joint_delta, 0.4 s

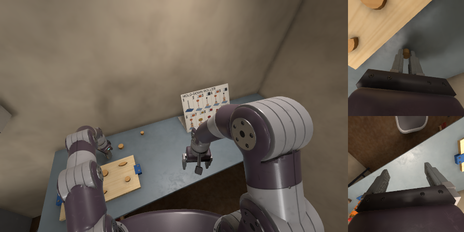R joints -15 4 22 124 0 30 15, 330 -116 248, 0 0 -100, 0 100 0, 94. L joints 25 74 11 53 0 43 -54, 536 409 27, 0 0 -100, 48 88 0, 18. Torso joints 829. Base. Camera 25 -2 859, 72 -3 -69, -5 -100 0

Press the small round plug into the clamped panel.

R500499500501500500500500 L514385527593501494493482 B500500500
